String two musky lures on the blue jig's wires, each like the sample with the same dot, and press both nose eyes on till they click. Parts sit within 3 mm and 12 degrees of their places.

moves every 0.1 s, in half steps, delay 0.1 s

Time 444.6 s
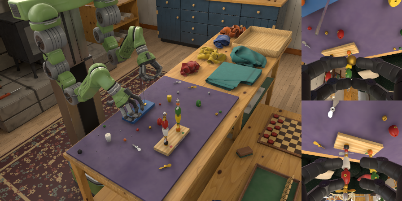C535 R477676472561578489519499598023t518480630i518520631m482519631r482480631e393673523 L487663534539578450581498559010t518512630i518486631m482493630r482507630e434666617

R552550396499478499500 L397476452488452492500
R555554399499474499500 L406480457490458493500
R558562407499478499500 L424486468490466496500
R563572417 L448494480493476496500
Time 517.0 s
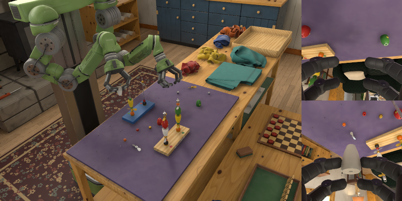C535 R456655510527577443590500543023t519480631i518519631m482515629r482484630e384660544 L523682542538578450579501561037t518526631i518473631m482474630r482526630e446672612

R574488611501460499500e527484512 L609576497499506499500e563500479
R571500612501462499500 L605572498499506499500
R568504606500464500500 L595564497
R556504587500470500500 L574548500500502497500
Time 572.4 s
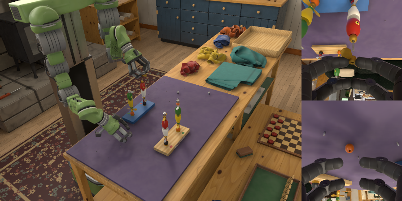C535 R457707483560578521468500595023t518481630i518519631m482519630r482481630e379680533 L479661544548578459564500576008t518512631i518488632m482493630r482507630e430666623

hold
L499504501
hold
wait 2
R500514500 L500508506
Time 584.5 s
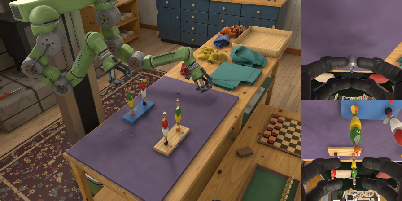C535 R454658518553578466554500584030t518477631i518523631m482523631r482477631e370669543 L562700563552578464558500582010t518513631i518487631m482493630r482506630e460674612

R492538384500504500500 L396444454
R499552380500506500500 L396444454
R503560381 L395446452
R502560382499504499500e529526480 L395448452499498501500
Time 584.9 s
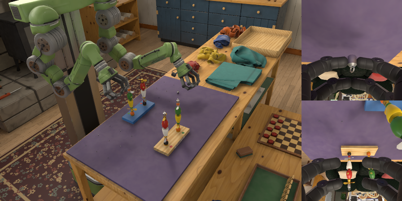C535 R454666497552578466556499583030t518477631i518523631m482523631r482477631e373674542 L543689555552577464557500582010t518513631i518487631m482493630r482506630e448674612

R499558380499504499500e533524470 L395448452
R495550381497504500500 L393450451501498501500
R492542390497504500500 L393450451501498501500
R492530417 L393452451
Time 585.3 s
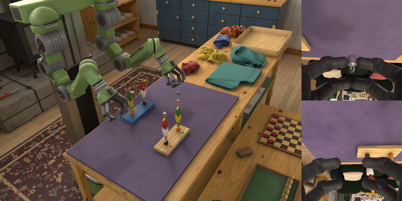C535 R453677472551578464558500582030t518477631i518523631m482523631r482477631e379677536 L521678545553577465556499583010t518513631i518487631m482493630r482506630e441673611

R493520445 L392452452
R495510473499502499500 L390454454499498501500
L389456455
L386462458
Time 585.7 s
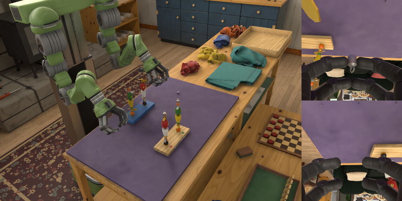C535 R452680461551578463559499581030t518477631i518523631m482523631r482477631e380678533 L496667533554577466554500584010t518513631i518487631m482493630r482506630e437668609

L385466460
L388470462501498501500
L394476468
Re503494497 L413484474e482480472
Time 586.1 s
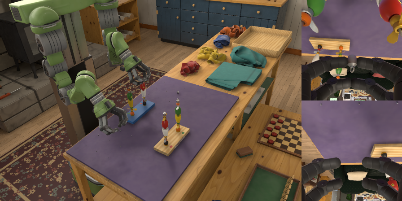C535 R452680461551578463559500581030t518477631i518523631m482523631r482477631e380678533 L473660526554577467553499585010t518513631i518487630m482493630r482506630e432663605

L438494481499500501500
L466508490
L484520496
L494518500
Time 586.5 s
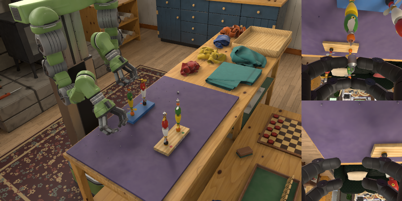C535 R452680461551578463559500581030t518477631i518523631m482523631r482477631e380678533 L464660523554578467553500585010t518513631i518487630m482493630r482506630e430663603

hold
hold
hold
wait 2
R502500504
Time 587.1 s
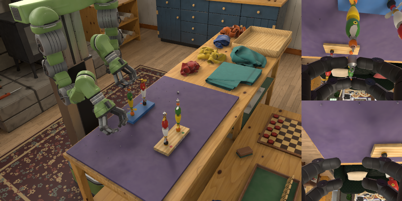C535 R452680461551578463559500581030t518477631i518523631m482523631r482477631e380678533 L464661523553578467553500585010t518513631i518487630m482493630r482506630e430663603

hold
hold
hold
L499508504
L499514504
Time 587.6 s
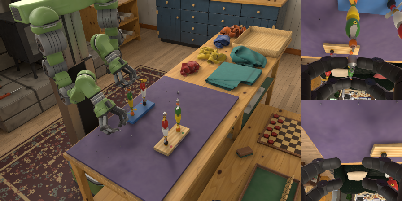C535 R453680461551578463559500581030t518477631i518523631m482523631r482477631e380678533 L464662523553578467553500585010t518513631i518487630m482493630r482506630e430663604

L500516503
L500516503
L500516503
L500514503i500502500
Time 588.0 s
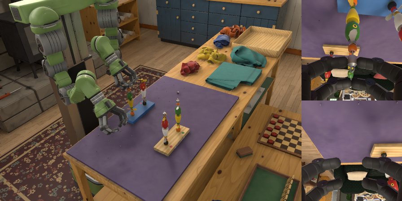C535 R453680461551578463559500581030t518477631i518523631m482523631r482477631e380678533 L464665523553578467553500585010t518513631i518487630m482493630r482506630e430665605

Lt500499500i500501500m500501500r500499500
L499506501t500501500i500499500m500499500r500501500
Lt500502500i500499500m500498500r500502500
Lt500503500i500498500m500497500r500502500
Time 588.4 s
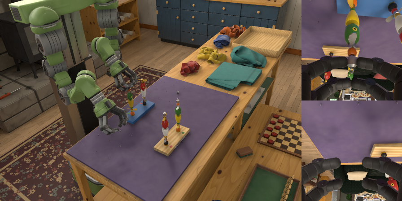C535 R452680461551578463559500581030t518477631i518523631m482523631r482477631e380678533 L464666523553578467553500585011t518513631i518486631m482492630r482507631e430665605

Lt500503500i500497500m500497500r500503500
Lt500504500i500496500m500493500r500507500
Lt500501500i500498500m500493500r500508500
hold
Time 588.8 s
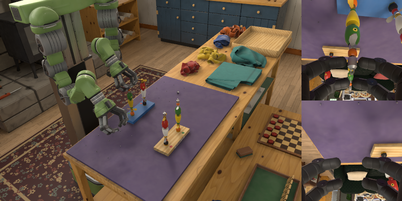C535 R453680461551578463559500581030t518477631i518523631m482523631r482477631e380678533 L464666523553578467553500585018t518517631i518483631m482488630r482511631e430665605

hold
L500498503
L500488503
L500474503
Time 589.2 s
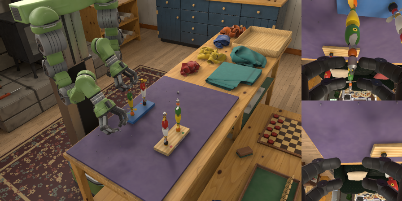C535 R453680461551578463559500581030t518477631i518523631m482523631r482477631e380678533 L464665523553578467553500585018t518517631i518483631m482484630r482516631e430665605

L497468503
L497470503
L497482503
hold
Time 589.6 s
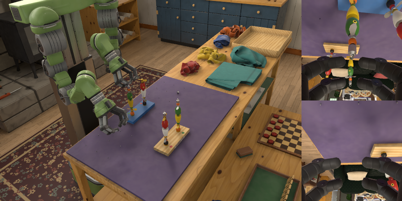C535 R452680461551578463559500581030t518477631i518523631m482523631r482477631e380678533 L464659523553578467553500585018t518517631i518483631m482483630r482516631e430661603

L500500503
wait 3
Lt500493500i500505500m500505500r500495500
hold
Li500505500m500505500r500495500
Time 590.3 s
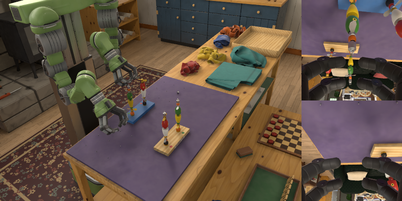C535 R452680461551578463559500581030t518477631i518523631m482523631r482477631e380678533 L464659523553578467553500585013t518514631i518485631m482485631r482515631e430661603

Lt500496500i500505500m500505500r500495500
Lt500497500i500505500m500505500r500495500
Lt500497500i500505500m500505500r500495500
Lt500496500i500505500m500505500r500495500
